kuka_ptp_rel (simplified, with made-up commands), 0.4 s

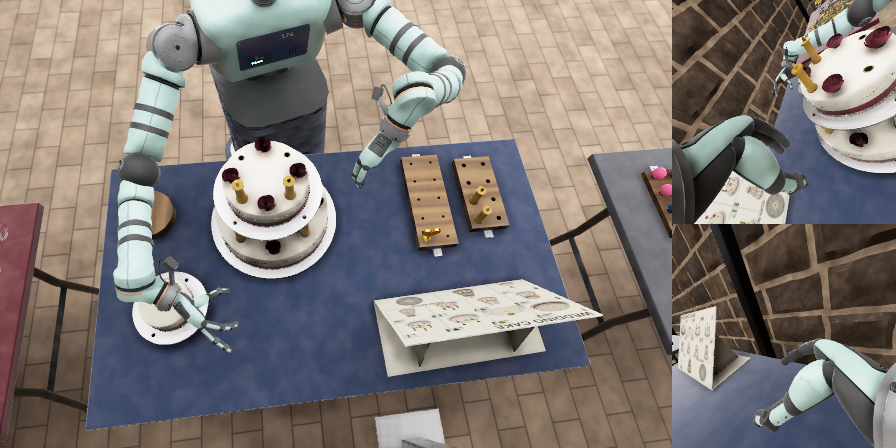R joints 57 46 -3 54 116 -74 29, 703 -307 163, 4 86 -50, 100 -4 0, 81, tips 13 -1 104, 18 79 105, 3 128 86. L joints 85 46 -31 96 117 -105 35, 557 72 301, -1 -2 -100, -50 87 -1, 41, tips 13 -13 105, 17 -66 105, 3 -66 105. Torso joints 152. Base. Camera 960 -204 1117, -35 19 -92, 37 93 5

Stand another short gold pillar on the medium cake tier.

L: PTP_REL {A1 -12.15, A2 6.62, A3 8.02, A4 -0.53, A5 1.68, A6 0.13, A7 -13.06}
